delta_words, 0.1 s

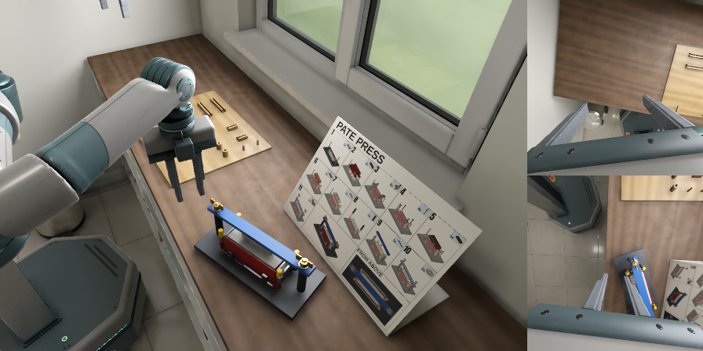R -157 570 567, 0 100 1, 91 -1 40, 36. L -558 503 1462, 0 100 0, 76 0 -65, 128. Base. Camera 795, 0 68 73, 100 0 0

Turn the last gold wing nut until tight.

R left 12 up 13 near 14 tipaway 0 L right 0 tipaway 0 B500500500
